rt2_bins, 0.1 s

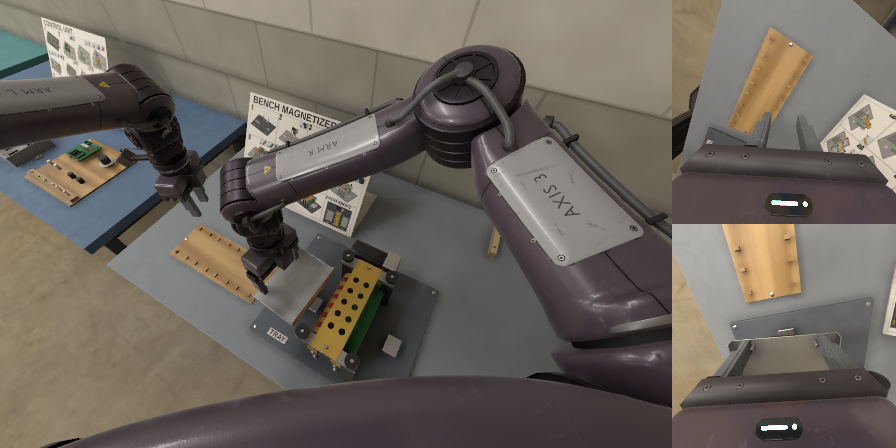R 422 89 941, 1 0 -100, 75 -66 0, 95. L 589 269 1002, 0 0 -100, 98 -19 0, 36. Base. Camera 130 -5 1508, 58 -7 -81, -12 -99 0

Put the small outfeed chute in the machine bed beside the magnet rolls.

0 127 127 120 128 128 133 57 128 128 128 128 128 128 171 128 128 128
